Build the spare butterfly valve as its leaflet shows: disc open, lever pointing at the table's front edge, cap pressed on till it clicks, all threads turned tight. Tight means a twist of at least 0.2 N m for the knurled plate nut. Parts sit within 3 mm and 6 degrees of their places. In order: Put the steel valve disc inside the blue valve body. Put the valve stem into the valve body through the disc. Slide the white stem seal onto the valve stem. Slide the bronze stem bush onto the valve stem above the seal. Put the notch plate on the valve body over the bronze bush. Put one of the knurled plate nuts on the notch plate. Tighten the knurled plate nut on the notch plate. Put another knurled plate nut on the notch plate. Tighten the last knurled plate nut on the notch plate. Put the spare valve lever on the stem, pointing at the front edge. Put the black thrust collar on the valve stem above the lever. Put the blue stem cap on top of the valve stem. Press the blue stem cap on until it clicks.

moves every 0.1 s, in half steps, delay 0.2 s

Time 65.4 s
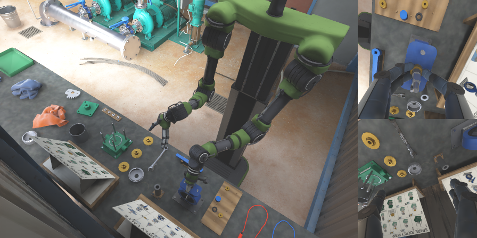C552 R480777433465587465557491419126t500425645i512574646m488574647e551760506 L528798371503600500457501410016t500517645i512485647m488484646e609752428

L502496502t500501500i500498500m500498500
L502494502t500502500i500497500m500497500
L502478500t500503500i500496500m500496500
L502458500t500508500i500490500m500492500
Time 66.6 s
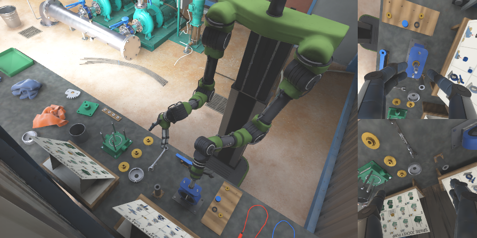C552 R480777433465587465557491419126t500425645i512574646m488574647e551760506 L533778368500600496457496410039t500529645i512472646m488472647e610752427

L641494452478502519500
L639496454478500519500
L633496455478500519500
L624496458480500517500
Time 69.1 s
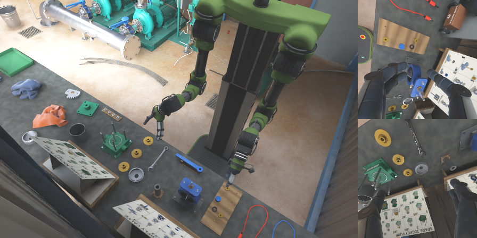C552 R472777445466587464562491422126t500425645i512574646m488574647e538760524 L573777369481594472465467412040t500529645i512472646m488472647e634760470

B480451518
B479449519
B479446520
B477444521
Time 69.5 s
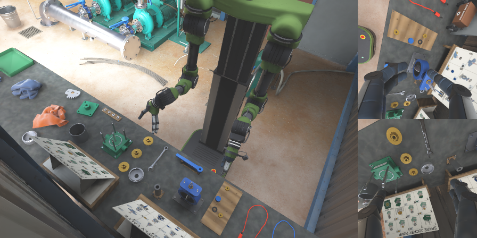C552 R463777457468587462566491425126t500425645i512574646m488574647e525760538 L569777387482594471470467411040t500529645i512472646m488472647e624760490

B477442521
B476440522
B475437523
B474435524
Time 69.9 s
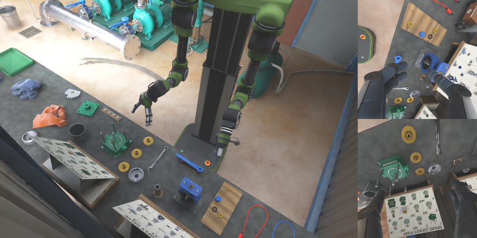C552 R453777469471587460570491429126t500425645i512574646m488574647e509760555 L563777405484594470475467409040t500529645i512472646m488472647e611760513

B474434524
B473433525
B473432525
B473431526
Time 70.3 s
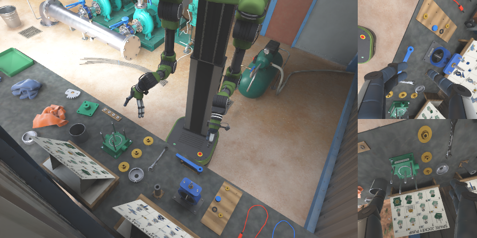C552 R438777485474587458575491435126t500425645i512574646m488574647e489760573 L552776429486594469482467407040t500529645i512472646m488472647e594760538

B472430526
B472430526
B472430526
B472429526
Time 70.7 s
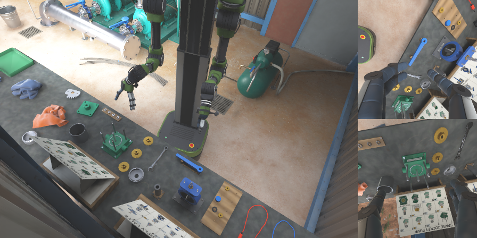C552 R422777499477587456580491441126t500425645i512574646m488574647e467760590 L540777452489594468490467406040t500529645i512472646m488472647e573760564

B472429526
B472429526
B472430526
B472431526
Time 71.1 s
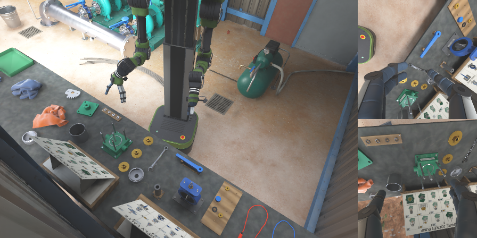C552 R405777512481587454585491448126t500425645i512574646m488574647e442760607 L526776475492594467497467406040t500529645i512472646m488472647e550760589

B473432525
B473433525
B474434524
B475436524
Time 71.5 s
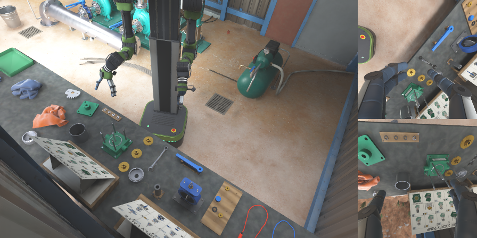C552 R389777522484587453588491453126t500425645i512574646m488574647e417760621 L513776494494594467503467406040t500529645i512472646m488472647e526760611

B475437523
B475439523
B476441522
B478444521
